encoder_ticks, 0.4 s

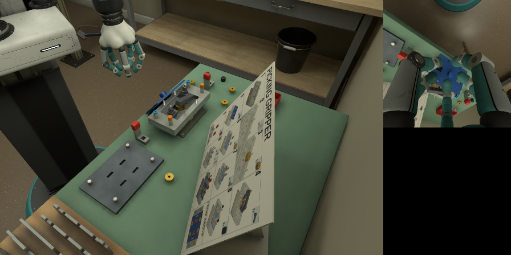R joints -56 10 136 -4 32 -35, 275 302 167, 5 1 -100, -6 100 1, 36, tips 0 -25 146, 25 -8 147, 16 22 146, -16 21 146, -25 -8 146. Torso joints 775. Base. Camera 961 76 636, -56 38 -73, 58 82 -2
1413,2163,3595,2004,2408,1655,36,0,-25,146,25,-8,147,16,22,146,-16,21,146,-25,-8,146,775,0,0,2048

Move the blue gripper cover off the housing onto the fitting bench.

1340,2185,3642,1683,2269,2032,18,0,-16,142,11,-4,141,7,10,141,-7,9,140,-12,-4,141,775,0,0,2048
